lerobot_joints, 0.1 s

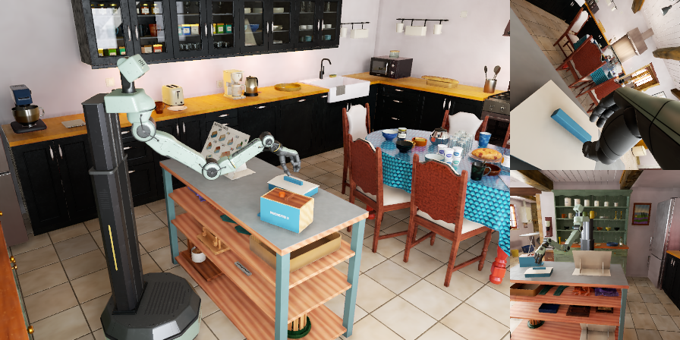R joints -13 46 75 5 -75 -33, 845 191 134, 29 -19 -94, 75 65 10, 40, tips 19 27 149, 30 86 150, 8 86 150, -13 48 80. Torso joints 598. Base. Camera 618 -1878 1007, 1 92 -39, 100 -1 -1
{"j1.pos": -12.9, "j2.pos": 46.4, "j3.pos": 74.7, "j4.pos": 4.6, "j5.pos": -74.7, "j6.pos": -32.9, "grip.pos": 35, "thumb_x.pos": 19.4, "thumb_y.pos": 26.6, "thumb_z.pos": 148.9, "index_x.pos": 30.3, "index_y.pos": 86.1, "index_z.pos": 149.8, "middle_x.pos": 8.1, "middle_y.pos": 86.1, "middle_z.pos": 149.7, "ring_x.pos": -13.2, "ring_y.pos": 48.4, "ring_z.pos": 80.0, "t1.pos": 597.9, "forward.pos": 0.0, "left.pos": 0.0, "turn_left.pos": 0.0}

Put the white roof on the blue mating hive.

{"j1.pos": -14.0, "j2.pos": 48.4, "j3.pos": 68.9, "j4.pos": 5.5, "j5.pos": -73.0, "j6.pos": -38.3, "grip.pos": 35, "thumb_x.pos": 19.4, "thumb_y.pos": 26.9, "thumb_z.pos": 148.9, "index_x.pos": 30.3, "index_y.pos": 86.2, "index_z.pos": 149.8, "middle_x.pos": 8.1, "middle_y.pos": 86.2, "middle_z.pos": 149.7, "ring_x.pos": -13.2, "ring_y.pos": 49.1, "ring_z.pos": 79.5, "t1.pos": 597.9, "forward.pos": 0.0, "left.pos": 0.0, "turn_left.pos": 0.0}
